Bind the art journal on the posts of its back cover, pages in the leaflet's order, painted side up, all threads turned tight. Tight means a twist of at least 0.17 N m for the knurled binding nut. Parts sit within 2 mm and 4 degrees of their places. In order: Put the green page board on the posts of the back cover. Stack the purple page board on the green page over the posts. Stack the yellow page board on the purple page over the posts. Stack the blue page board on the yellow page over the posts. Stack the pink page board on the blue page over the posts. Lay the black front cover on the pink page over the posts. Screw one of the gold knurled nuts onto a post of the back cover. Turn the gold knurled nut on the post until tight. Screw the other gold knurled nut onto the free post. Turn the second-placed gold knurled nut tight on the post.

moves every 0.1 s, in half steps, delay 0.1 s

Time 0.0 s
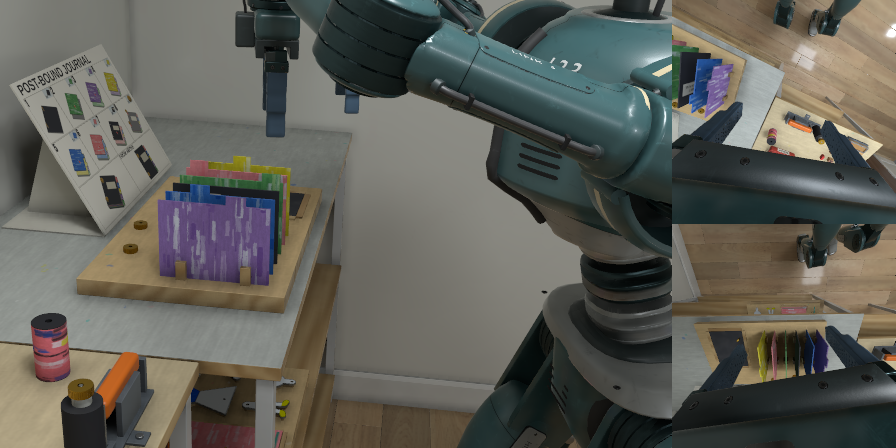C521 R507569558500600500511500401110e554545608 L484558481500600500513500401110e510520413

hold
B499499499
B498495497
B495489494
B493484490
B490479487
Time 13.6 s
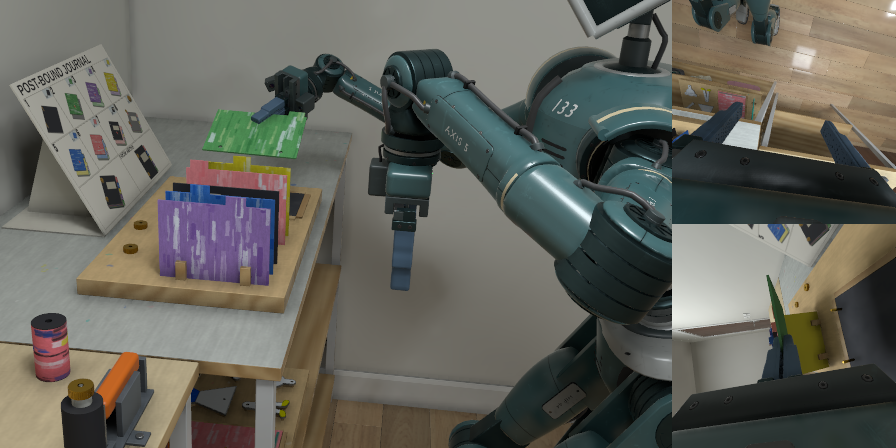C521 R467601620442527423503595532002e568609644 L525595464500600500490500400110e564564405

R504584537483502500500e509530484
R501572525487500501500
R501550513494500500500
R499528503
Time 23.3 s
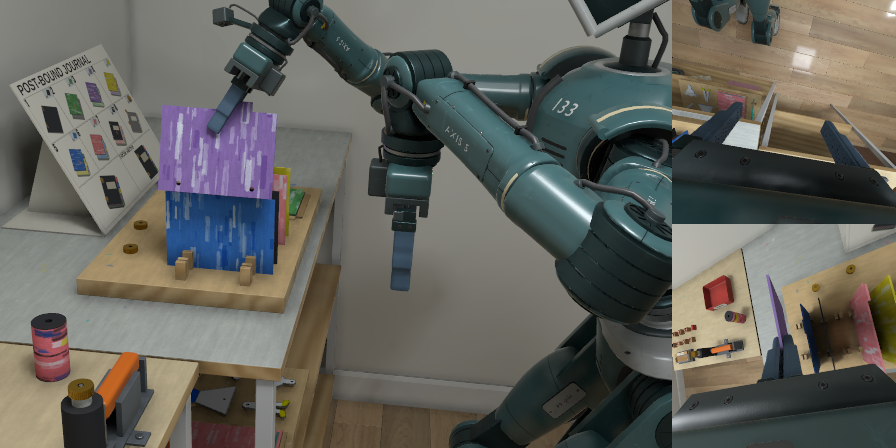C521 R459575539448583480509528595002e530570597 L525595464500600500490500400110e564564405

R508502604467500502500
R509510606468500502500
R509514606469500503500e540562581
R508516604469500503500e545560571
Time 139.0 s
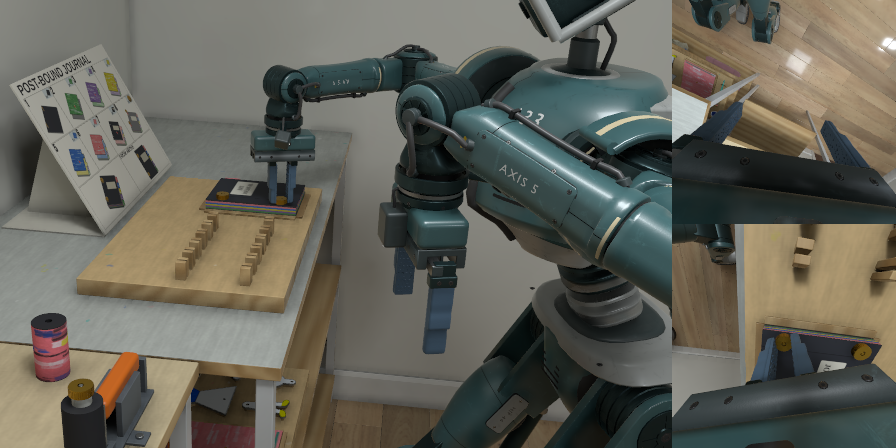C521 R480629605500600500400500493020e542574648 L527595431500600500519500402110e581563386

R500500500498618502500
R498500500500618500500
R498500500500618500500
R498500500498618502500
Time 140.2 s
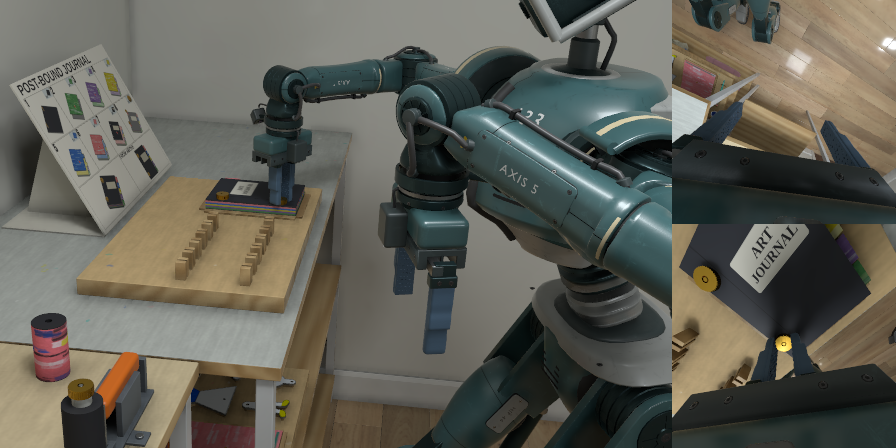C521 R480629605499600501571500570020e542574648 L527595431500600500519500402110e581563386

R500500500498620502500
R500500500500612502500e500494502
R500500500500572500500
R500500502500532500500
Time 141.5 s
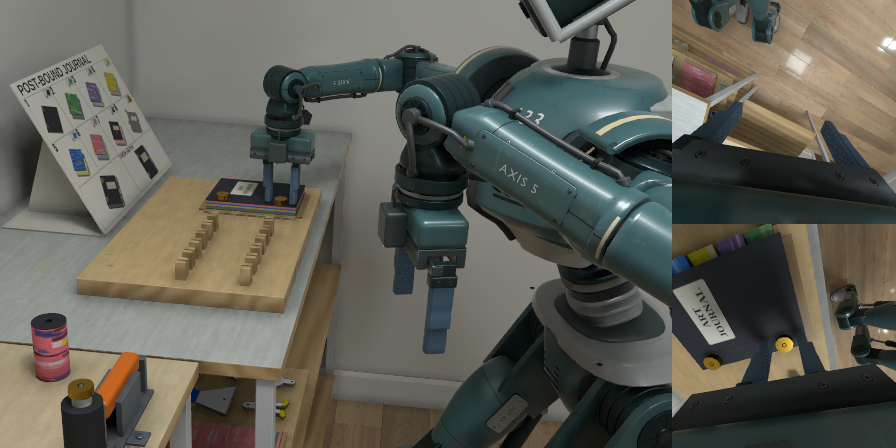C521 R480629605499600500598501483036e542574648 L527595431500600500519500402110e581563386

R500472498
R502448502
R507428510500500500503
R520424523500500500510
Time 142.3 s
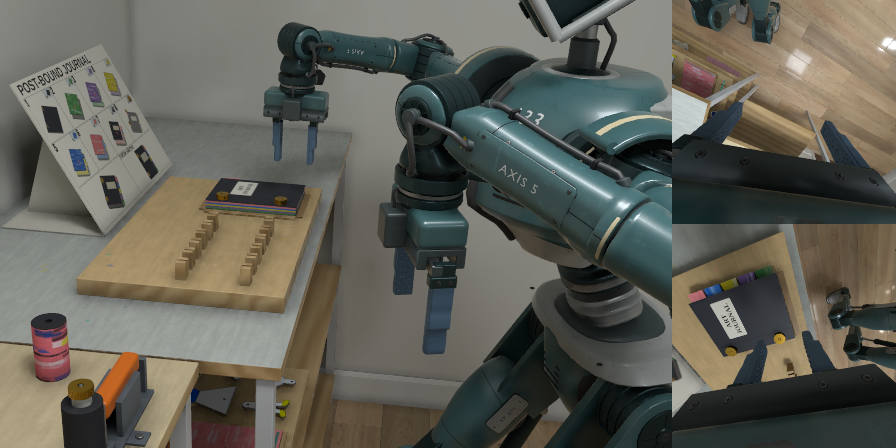C521 R488608614499600500598501482054e555566652 L527595431500600500519500402110e581563386

R542472545
R527482532e536492503
R513490517
R505496508
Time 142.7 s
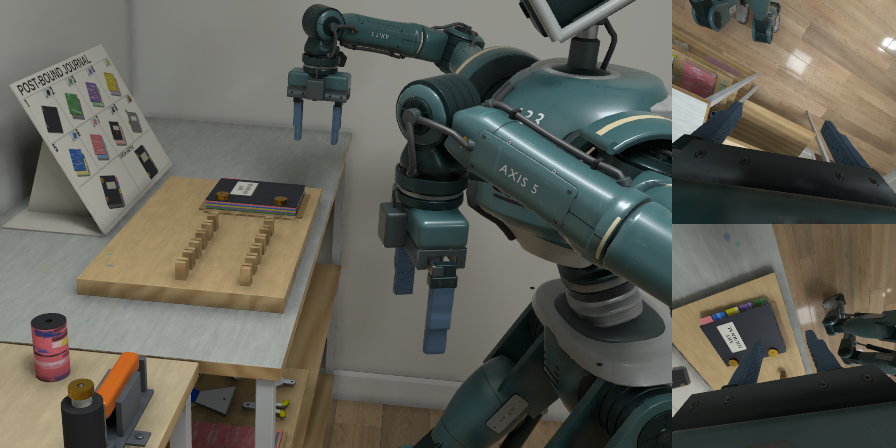C521 R496603623498600500598502482059e564563653 L527595431500600500519500402110e581563386

hold
hold
hold
hold
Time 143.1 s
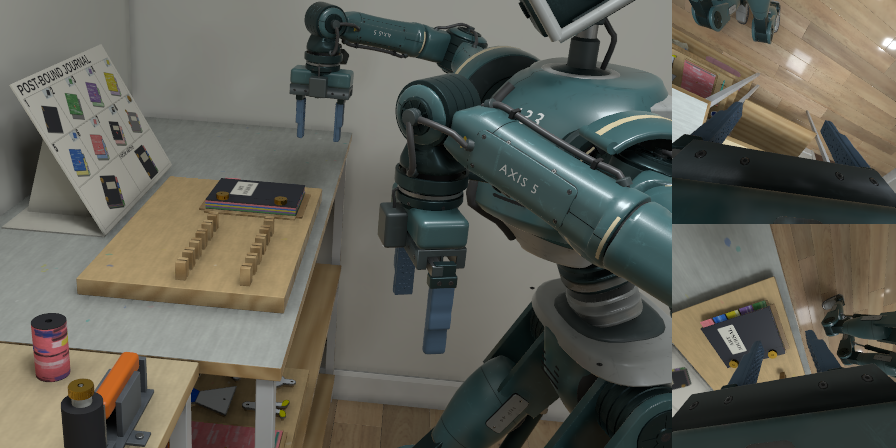C521 R496603623499600500598501483059e565563653 L527595431500600500519500402110e581563386

hold
hold
hold
hold
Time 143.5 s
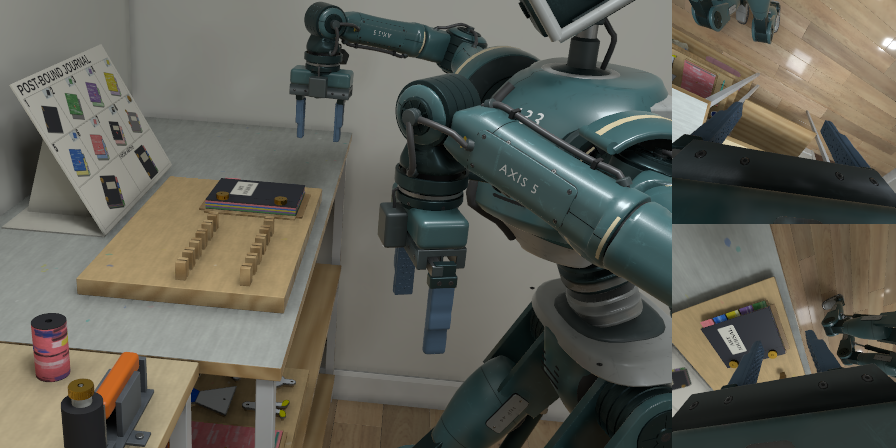C521 R496603623499600500598501482059e564563653 L527595431500600500519500402110e581563386

hold
hold
hold
hold
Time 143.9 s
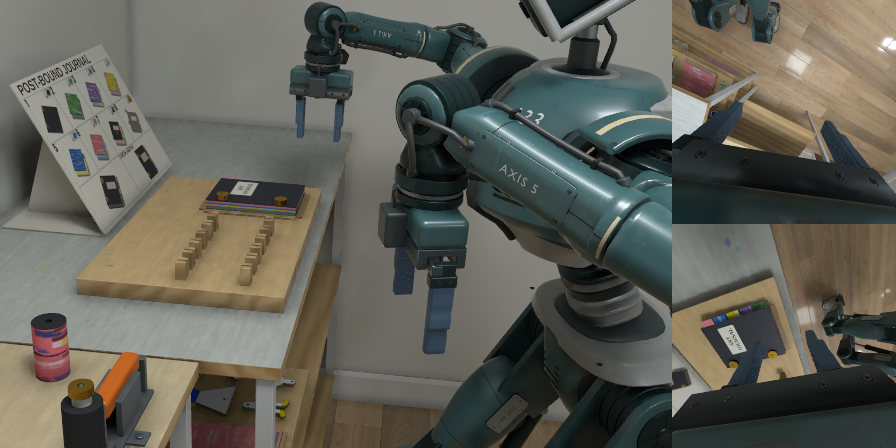C521 R496603623499600500598501482059e564563653 L527595431500600500519500402110e581563386

done
